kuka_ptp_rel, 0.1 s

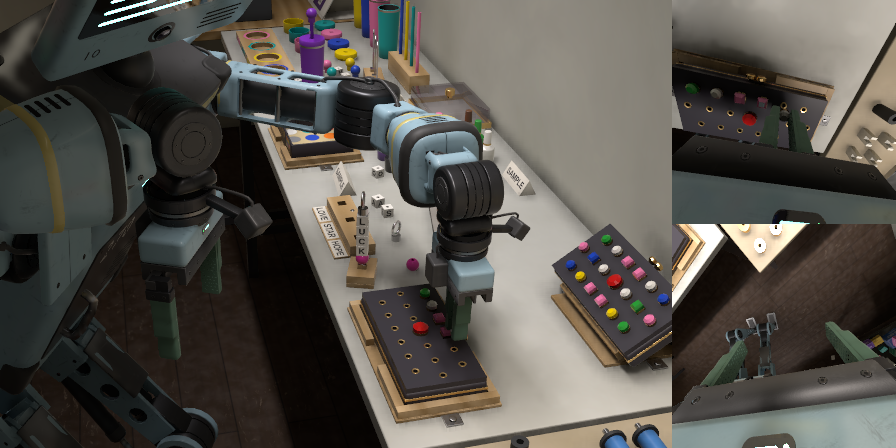R joints 24 118 34 131 -53 89 -129, 332 -314 260, 0 0 -100, 0 -100 0, 110. L joints 118 1 -84 60 85 -94 86, 586 -24 81, -1 0 -100, 45 -90 0, 14. Torso joints 355. Base. Camera 670 -1060 827, -21 84 -50, 97 24 0

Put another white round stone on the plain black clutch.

L: PTP_REL {A1 -0.52, A2 -0.01, A3 -0.17, A4 0.00, A5 -0.37, A6 0.41, A7 0.00}
L: GRIP(0.4)
